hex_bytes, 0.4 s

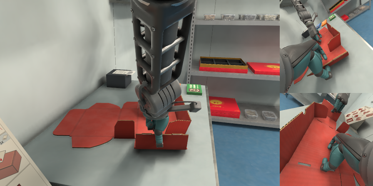R 46 398 800, 0 100 -1, -26 -1 -96, 25, tips 17 19 106, 16 74 107, 6 44 74, -10 40 66. L 53 341 538, -1 100 7, -3 7 -100, 17, tips 16 -17 107, 19 -54 108, 6 -44 75, -10 -40 66. Base. Camera 1254, 0 35 94, 100 0 0

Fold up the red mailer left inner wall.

800800800800800800AF580080080080080080080080080080080080080479D7387DC7FD800FFF8176F07B38378B975E8018027D78007FA7E1800800800
